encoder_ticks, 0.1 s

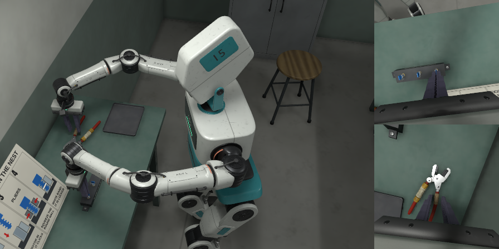R joints 98 27 -110 48 -74 83 -55, 621 -288 41, 0 0 -100, 96 -27 0, 30. L joints 98 9 -104 56 -77 84 -157, 581 74 51, 0 0 -100, 38 92 0, 2. Torso joints 323. Base. Camera 372 962 1403, -14 -65 -75, -98 20 2
3162,2355,800,2594,1206,2993,1417,30,3161,2154,870,2688,1173,3006,260,2,323,0,0,2048

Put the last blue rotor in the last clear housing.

3161,2353,800,2591,1206,2994,1415,30,3156,2149,869,2677,1175,3008,254,16,323,0,0,2048
